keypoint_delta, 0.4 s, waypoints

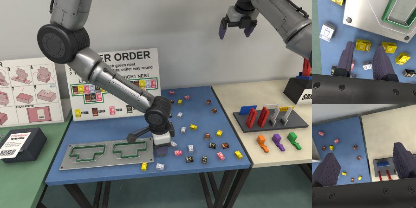R 302 252 743, -2 93 37, 100 0 6, 94. L -14 540 416, 0 100 0, -18 0 98, 35. Base. Camera 576, -4 63 78, 100 6 0

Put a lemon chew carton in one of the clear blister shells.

L500517497499500501501500501 B500500500
